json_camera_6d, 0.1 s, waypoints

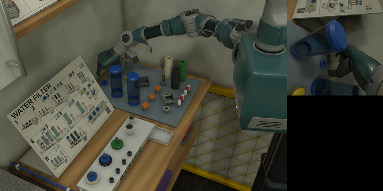R -191 -118 1516, -24 50 83, -84 33 -44, 38, tips 15 10 125, 15 83 125, 6 43 74, -10 40 66, -21 39 60. Base. Camera 962, -2 -77 -64
{"arm": {"position": [-0.191, -0.118, 1.516], "rotation": [0.494, 0.800, -0.341, -0.836, 0.328, -0.440], "gripper": 0.038, "thumb": [0.015, 0.010, 0.125], "index": [0.015, 0.083, 0.125], "middle": [0.006, 0.043, 0.074], "ring": [-0.010, 0.040, 0.066], "little": [-0.021, 0.039, 0.060]}, "base": [0.000, 0.000, 0.000]}

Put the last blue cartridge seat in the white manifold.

{"arm": {"position": [-0.190, -0.092, 1.539], "rotation": [0.492, 0.798, -0.349, -0.838, 0.325, -0.438], "gripper": 0.039, "thumb": [0.015, 0.010, 0.125], "index": [0.015, 0.083, 0.125], "middle": [0.006, 0.044, 0.073], "ring": [-0.010, 0.041, 0.065], "little": [-0.021, 0.039, 0.060]}, "base": [0.000, 0.000, -0.001]}
